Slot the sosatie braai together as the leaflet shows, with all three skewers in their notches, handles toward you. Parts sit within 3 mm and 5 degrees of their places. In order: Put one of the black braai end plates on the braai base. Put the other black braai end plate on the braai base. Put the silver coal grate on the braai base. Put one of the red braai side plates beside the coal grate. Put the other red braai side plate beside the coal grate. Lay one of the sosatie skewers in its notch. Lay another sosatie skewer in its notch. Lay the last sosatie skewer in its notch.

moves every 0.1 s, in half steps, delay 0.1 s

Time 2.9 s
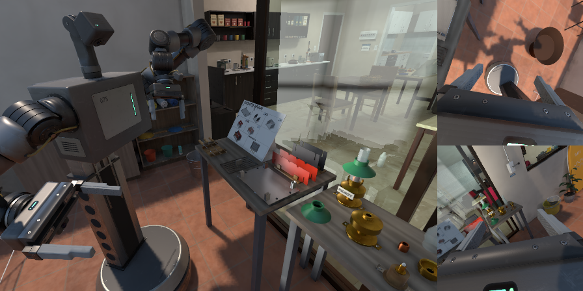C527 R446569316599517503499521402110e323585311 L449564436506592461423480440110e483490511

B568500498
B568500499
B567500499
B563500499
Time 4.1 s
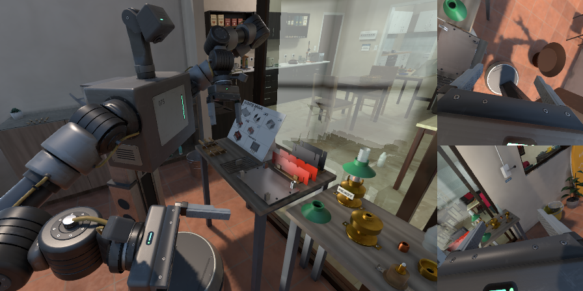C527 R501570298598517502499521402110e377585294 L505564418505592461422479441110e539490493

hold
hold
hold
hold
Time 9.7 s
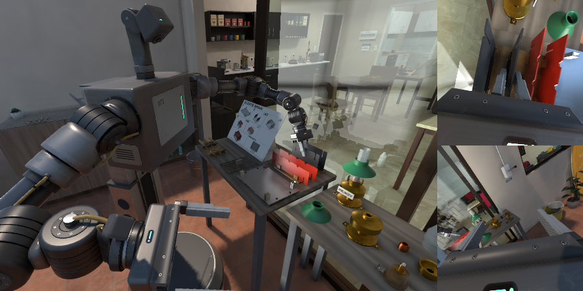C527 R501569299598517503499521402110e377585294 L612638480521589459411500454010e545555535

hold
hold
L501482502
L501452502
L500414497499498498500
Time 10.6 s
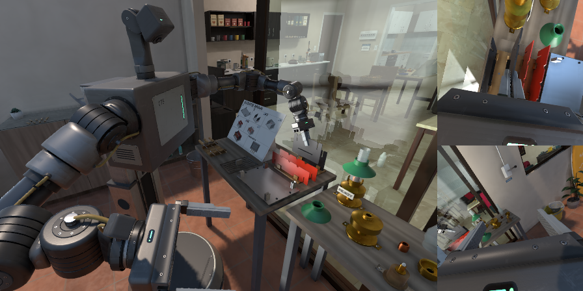C527 R501569299598517503499521402110e377585294 L612619479523589460413500450003e543545538

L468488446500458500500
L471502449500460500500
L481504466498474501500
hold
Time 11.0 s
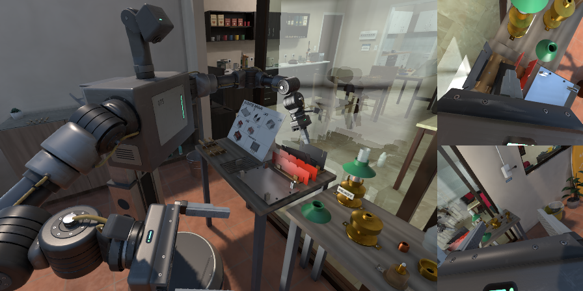C527 R501569299598517503499521402110e377585294 L606615469533589468429501429000e544544538

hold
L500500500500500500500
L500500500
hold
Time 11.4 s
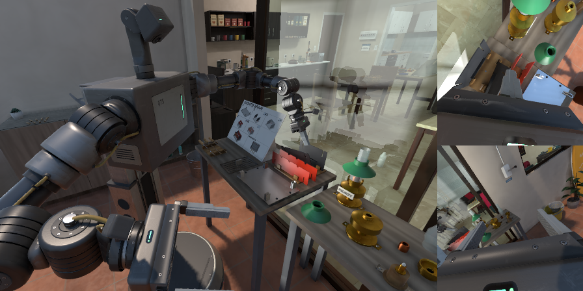C527 R501569299598517503499521402110e377585294 L605615467534589469433500426000e544544537

L500500500500500500530
L495502507503502495500
L492506515505506488500
L484512525511510479500
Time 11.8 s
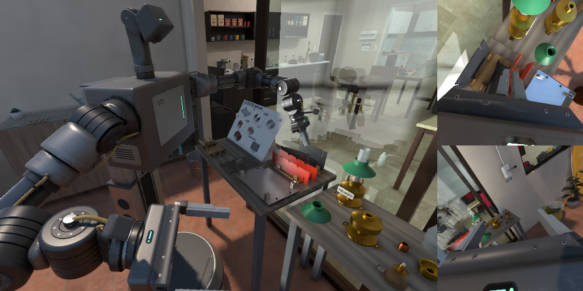C527 R501569299598517503499521402110e377585294 L604615467535588469433501426015e544544537

L482514531514514474500
L479514534515516471500
L479514534513514470500
L480514531513512472500
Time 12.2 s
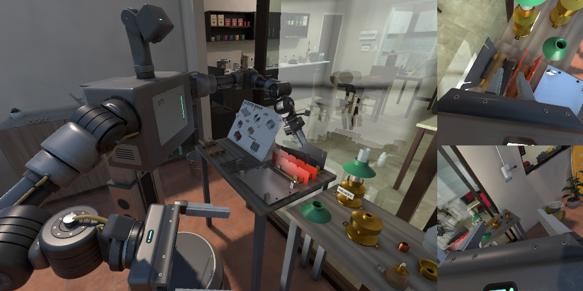C527 R501569299598517503499521402110e377585294 L601617473547584473428518433030e540546544

L483510529511512477500
L486510523510510481500
L489508518508508485500
L492506512506506489500
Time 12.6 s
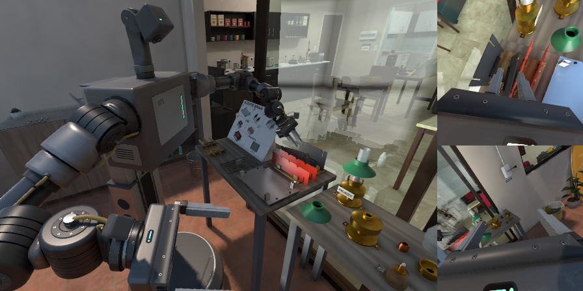C527 R501569299598517503499521402110e377585294 L598619478558577475428535440030e534549551

L495504507503504492500
L498502504
hold
hold
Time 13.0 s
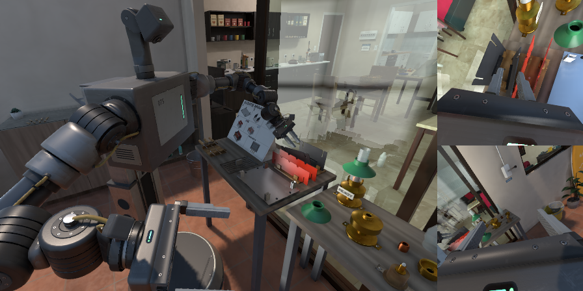C527 R501569299598517503499521402110e377585294 L597620480562575476428541444030e532550554

hold
hold
L498524494
L498548491
L503562495
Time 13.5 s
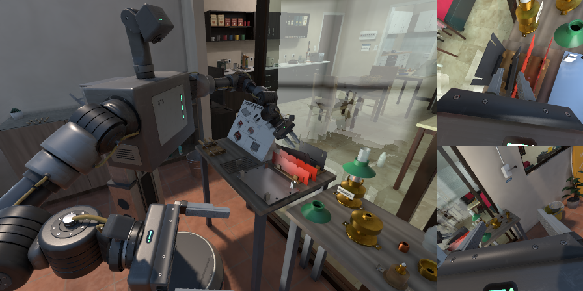C527 R501569299598517503499521402110e377585294 L597623479562575476428541443030e532551554

L514554501
L515540505
L511526504
L504512502
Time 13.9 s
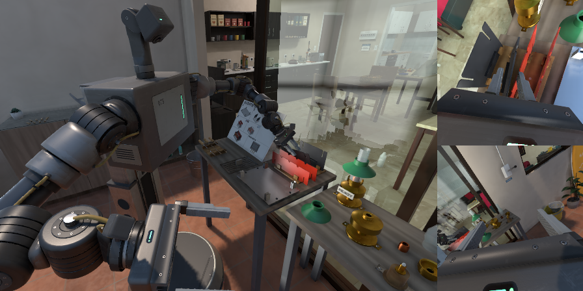C527 R501569299598517503499521402110e377585294 L599633480562575476428541444030e533557552

L501504502
hold
hold
L500500500500500500470
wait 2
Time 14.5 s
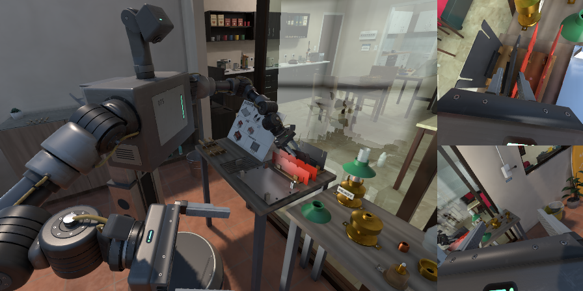C527 R501569299598517503499521402110e377585294 L599634480562574476429541443030e533558552

hold
hold
hold
L497484500500500500500
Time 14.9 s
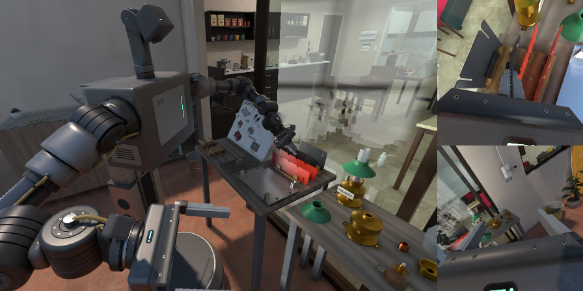C527 R501569299598517503499521402110e377585294 L599634480562575476428541444003e533557552

L496458498
L496426495500500503500e504454505
L499404493497500508500
L501394486490496516500
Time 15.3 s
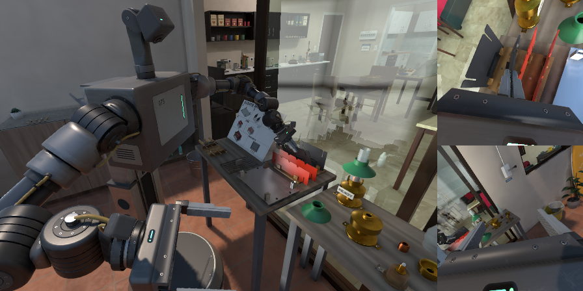C527 R502569299598517503499521402110e377585294 L599630480561575475428540444003e533554552

L501400477487490525500
L497422466486480523500
L489452454489470518500
L479480446491462511500
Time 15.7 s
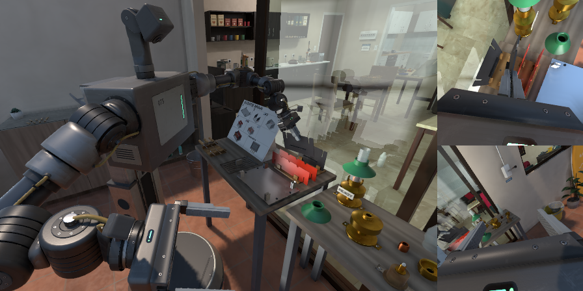C527 R501569299598517503499521402110e377585294 L598612477552581473426527439003e536543549

L477490443491458505500
L475496445491458505500
L474500446493460504500e542480418
L474500446493460504500e538460410
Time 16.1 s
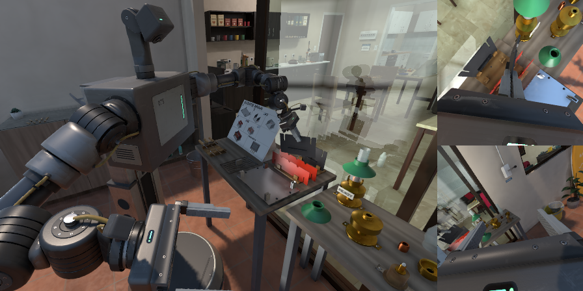C527 R501569299598517503499521402110e377585294 L594608466552584482445516418003e544541537

L471500446493458504500e535446400
L471498446493458504500e530440391
L471500446494458505500e523440387
L472500447491458505500e513436385
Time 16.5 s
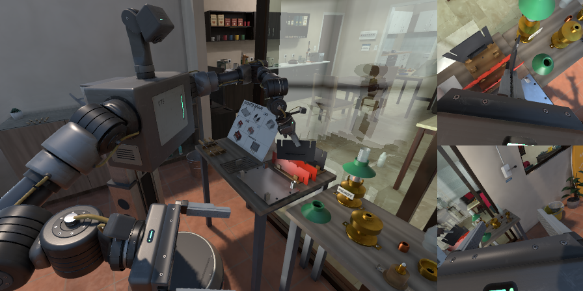C527 R501569299598517503499521402110e377585294 L589609455552585492469510405003e551532518

L471502449491458505500e505440381
L471500449493458504500e497446385
L469500447494458505500e491452380
L468504448494458505500e485458386
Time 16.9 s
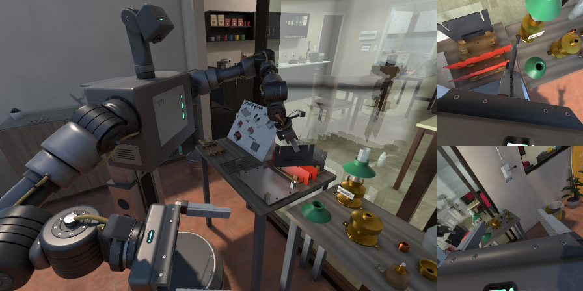C527 R501569299598517503499521402110e377585294 L584610445550586502496505400003e552521496

L465510451493458504500e485478398
L460518458494460502500e487498410
L458524465496462501500e486504414
L461528473498466501500e485508423
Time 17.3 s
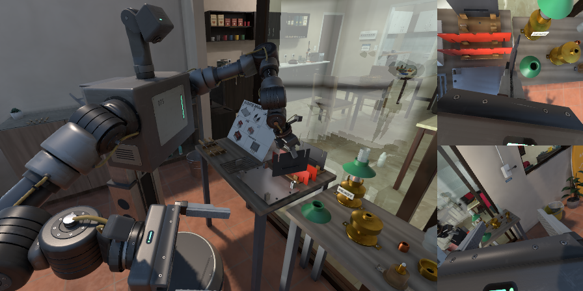C527 R501569299598517503499521402110e377585294 L577613435545588512525501403003e550516476

L462528478498472501500e488514438
L470524487498480501500e494518463
L479516492500486500500e496514474
L487508498500492500500e497510484
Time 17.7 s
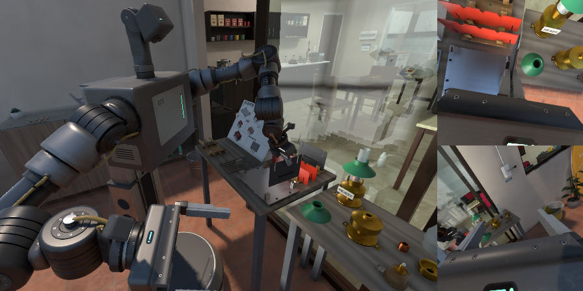C527 R501569299598517503499521402110e377585294 L570618431542589520542500409003e547519463

Le499502496
hold
L499496498
hold
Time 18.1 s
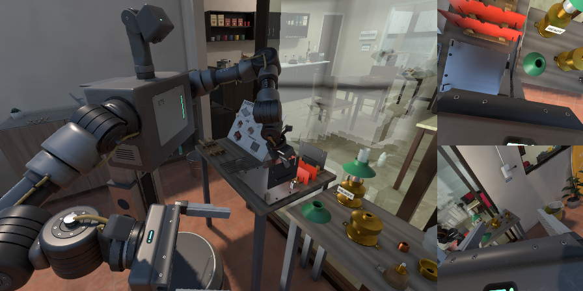C527 R501569299598517503499521402110e377585294 L568620431541589522547500412003e547520462

hold
L499506498
L495516497
L495526497
L496530498
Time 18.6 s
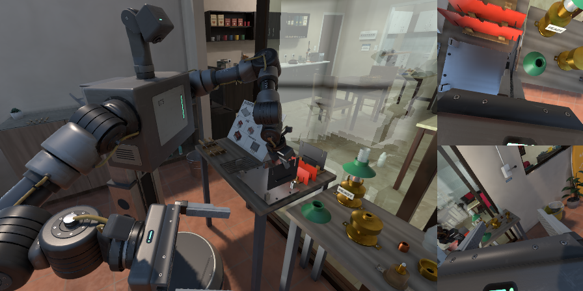C527 R501569299598517503499521402110e377585294 L568622430541589521546500411003e547522461

L498532501
L498530501
L500532500
L499532498
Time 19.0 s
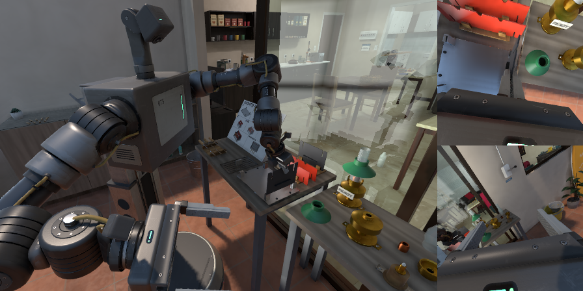C527 R501569299598517503499521402110e377585294 L568628430541589522547501411003e548527459

L500524497
L499516498
hold
L499502498
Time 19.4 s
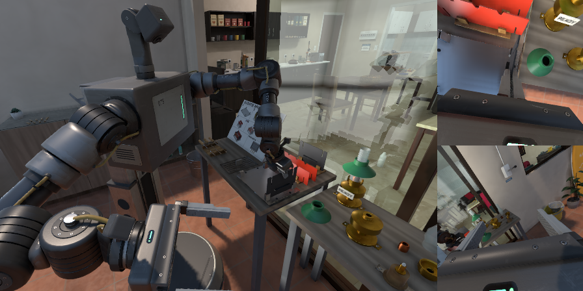C527 R501569299598517503499521402110e377585294 L568634430541589522547501411003e548532458

hold
hold
L502498499499500498537
hold
L502496499
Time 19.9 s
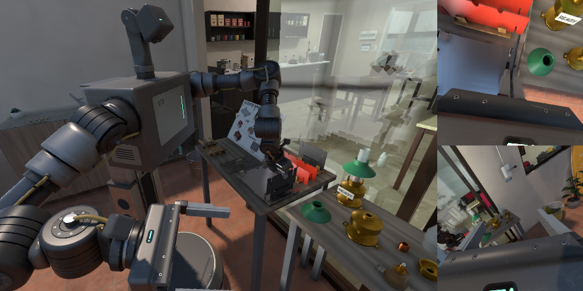C527 R501569299598517503499521402110e377585294 L568634430541589522547500411007e549532458

L498492501
L498468501e497470505
L500442503500502500500e495448512
L512428514500512500500e498436534
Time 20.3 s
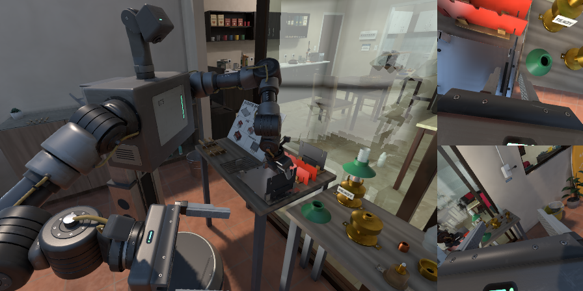C527 R501569299598517503499521402110e377585294 L568630430541589521546500411040e548530459

L524432527500524500500
L536458538500534500500
L542480545500538500500
L544498547500540500500
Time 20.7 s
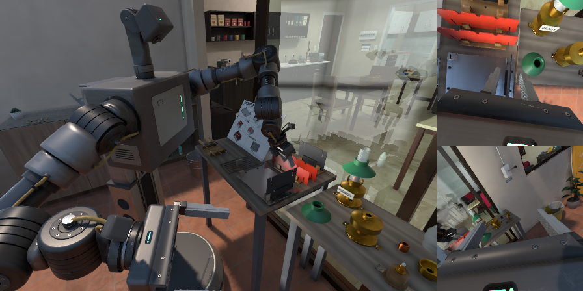C527 R501569299599517503499521402110e377586294 L573619435544589514531500405040e549519468

L542500545500542500500e516506606
L541500544500542500500e514518616
L540502545499542498500e508524618
L541502547499540498500e502532621
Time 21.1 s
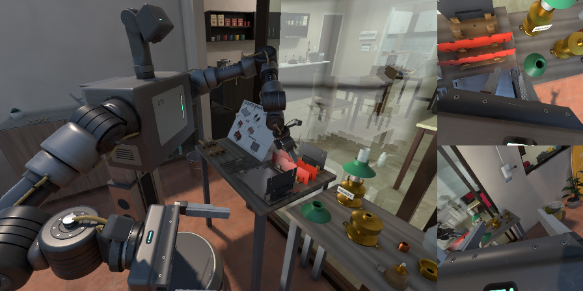C527 R501569299598517503499521402110e377585294 L581619444546589501503500400040e552520488

L541502547499542498500e495534619
L541500547500542500500e489530611
L541500544500542500500e482520601
L538502544500540500500e479516588
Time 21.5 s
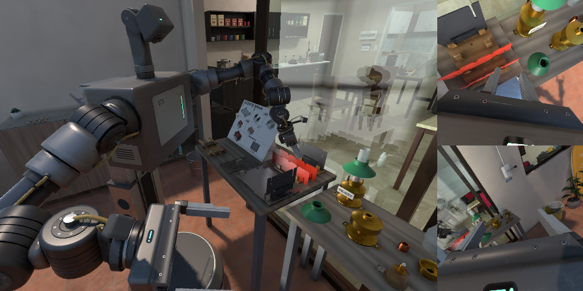C527 R501569299598517503499521402110e377585294 L589619453546588488476500403040e551525511

L538502544499542498500e476518582
L538500546499542498500e474526582
L538500546499542498500e476532572
L538500546499542498500
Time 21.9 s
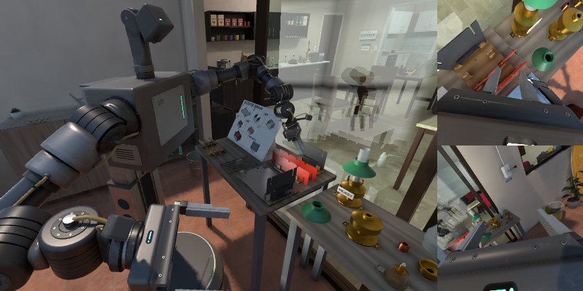C527 R501569299598517503499521402110e377585294 L597619461541588476450499413040e547529527

L538500544499542498500
L538500546500542500500
L537500545500540500500
L536500543499538498500
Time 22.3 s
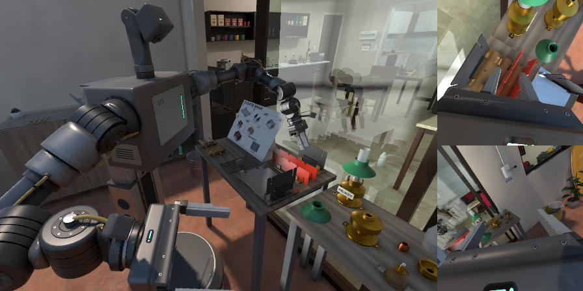C527 R501569299598517503499521402110e377585294 L603620469534588466431499428040e544533536

L532500539499534498500
L526502533502530499500e503512497
L520500525502524499500e503512497
L513500515500516500500
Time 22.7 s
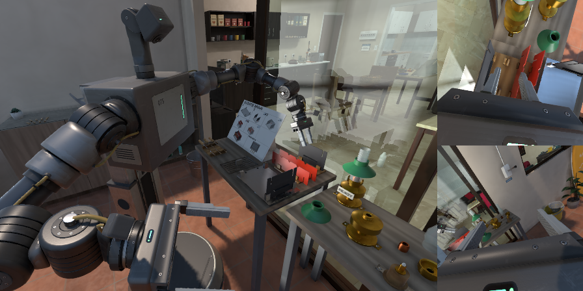C527 R501569299598517503499521402110e377585294 L610620477525587458414500449040e543534537

L509500511500508500500
L505500506500504500500
hold
hold
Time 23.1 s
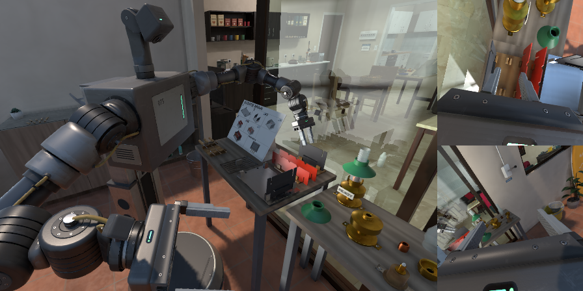C527 R501569299598517503499521402110e377585294 L612620479522587457411500454040e544535537

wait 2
L521502511
L542508524
L560522532
L560536532
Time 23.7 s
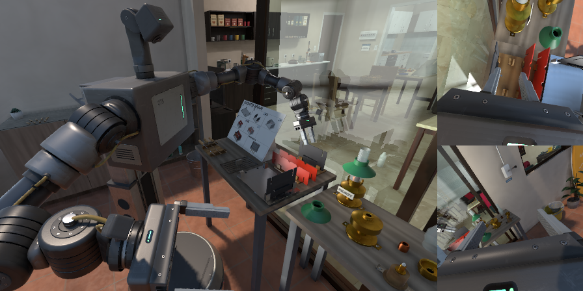C527 R501569299598517503499521402110e377585294 L614620480522587457411500454040e545536534

L544550523
L521558511
L504558505
L498550501
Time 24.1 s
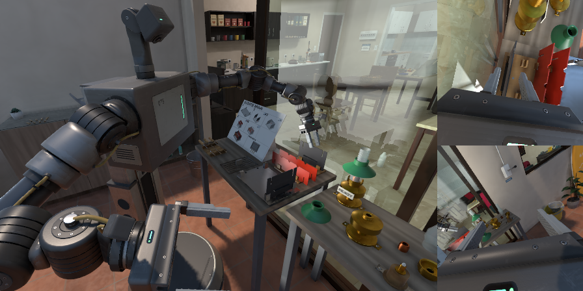C527 R501569299598517503499521402110e377585294 L624627485522587457411499454040e549544527

L500536500
L500524500
L502510499
hold
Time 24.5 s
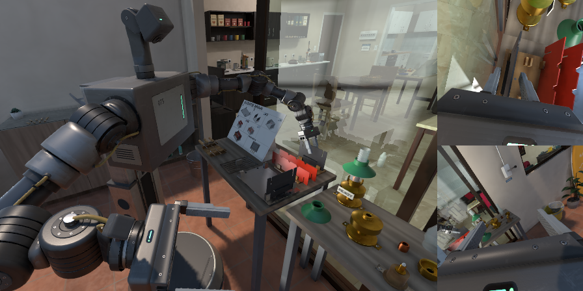C527 R501569299598517503499521402110e377585294 L624637486522587457411500454040e549549525

hold
hold
L498500501500500500460
hold
hold
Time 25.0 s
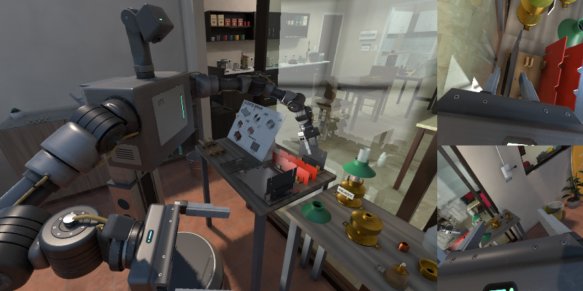C527 R501569299598517503499521402110e377585294 L624637486522587457411500454040e549549525

L500498500
hold
hold
L500484500
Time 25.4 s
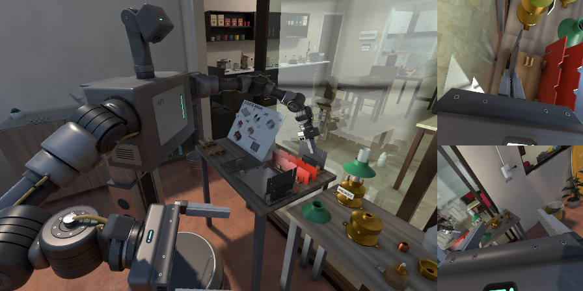C527 R501569299598517503499521402110e377585294 L624637486522587457411500454003e549549525

L500458500
L502424499
L500394500
L498382501
